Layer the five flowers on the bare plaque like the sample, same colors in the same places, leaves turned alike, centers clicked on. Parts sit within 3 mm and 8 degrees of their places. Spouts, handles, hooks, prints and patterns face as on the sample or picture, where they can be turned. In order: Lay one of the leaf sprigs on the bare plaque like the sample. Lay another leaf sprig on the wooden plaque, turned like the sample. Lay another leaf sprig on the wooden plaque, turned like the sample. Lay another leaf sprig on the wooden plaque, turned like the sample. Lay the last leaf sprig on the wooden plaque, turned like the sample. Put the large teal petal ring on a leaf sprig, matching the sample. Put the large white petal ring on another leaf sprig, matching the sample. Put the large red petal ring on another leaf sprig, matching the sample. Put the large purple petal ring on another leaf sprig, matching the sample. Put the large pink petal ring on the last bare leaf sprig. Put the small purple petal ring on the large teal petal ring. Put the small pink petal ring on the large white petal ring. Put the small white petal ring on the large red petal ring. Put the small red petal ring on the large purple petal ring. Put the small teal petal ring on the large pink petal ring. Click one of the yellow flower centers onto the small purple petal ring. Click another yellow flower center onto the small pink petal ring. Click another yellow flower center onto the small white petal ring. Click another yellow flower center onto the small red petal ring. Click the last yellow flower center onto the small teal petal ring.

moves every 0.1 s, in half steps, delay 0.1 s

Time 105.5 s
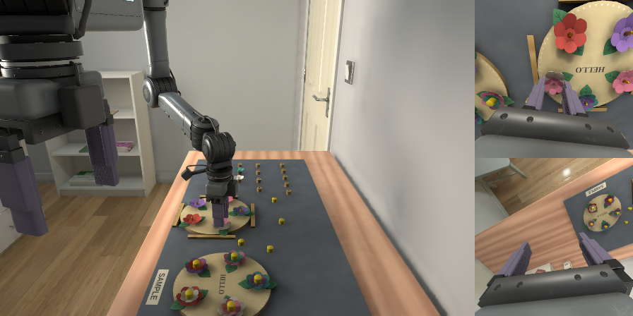C521 R456542324500600500529500596094e391445305 L486623439500600500524500597035e436544511

L500508500500500500509
hold
hold
hold
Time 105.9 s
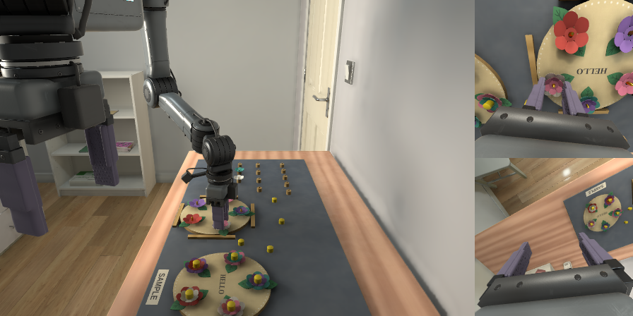C521 R456542324500600500529500596094e391445305 L486625439500600500524500597035e436544510

hold
hold
hold
L500496500
L500492500
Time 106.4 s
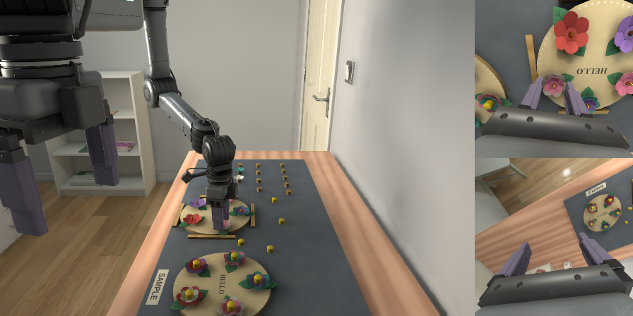C521 R456542324500600500529500596094e391445305 L486625439500600500524500597044e436544510

L500488500
L501484501
L502482511
L504482526500502500500
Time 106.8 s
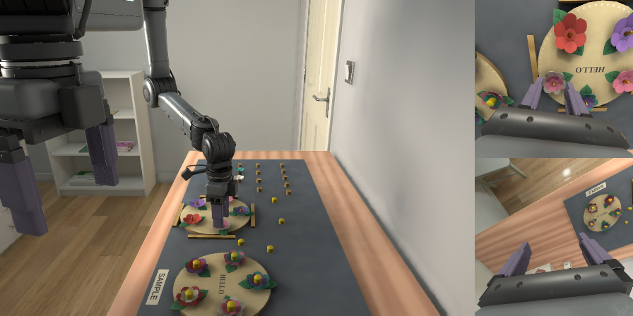C521 R456542324500600500529500596094e391445305 L487622439500600500524500597044e436544511

L507486550500506500500
L512490573500510500500
L515496591500512500500
L518500603500512500500
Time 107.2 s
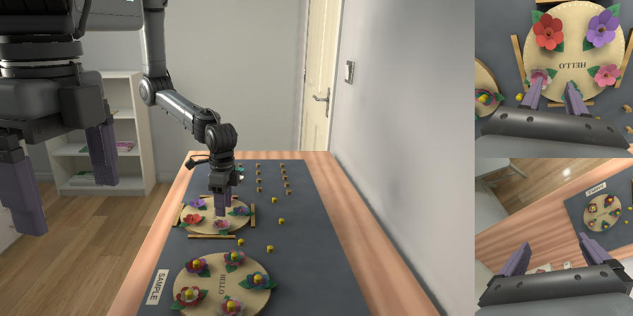C521 R456542324500600500529500596094e391445305 L488619447500600500527500596044e430544516

L519500607500512500500
L517500606500512500500
L517500606501512499500e468490513
L519500607501512499500e476492506
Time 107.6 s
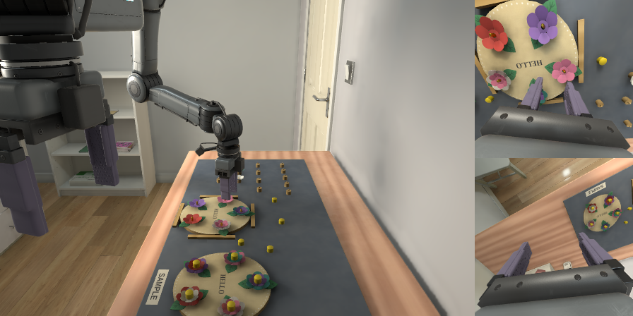C521 R456542324500600500529500596094e391445305 L492619473500600499537501593044e420541521

L520502606500512500500
L518504603501512501500
L516504599501512501500
L517506590500510500500
